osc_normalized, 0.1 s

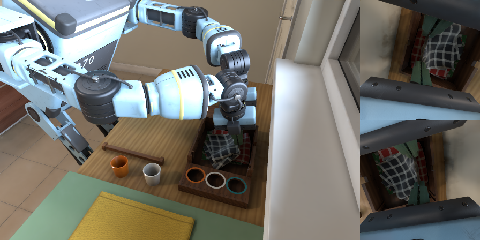R 692 -65 94, 19 21 -96, 96 19 23, 3. L 678 15 89, 26 -13 -96, -95 -19 -23, 2. Base. Camera 767 -633 605, -34 71 -62, 90 43 0

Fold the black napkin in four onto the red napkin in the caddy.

[-0.007, 0.001, 0.004, 0.000, 0.000, 0.000, 0.98, 0.000, 0.000, 0.006, 0.000, 0.000, 0.000, 0.98, 0.000, 0.000, 0.000]
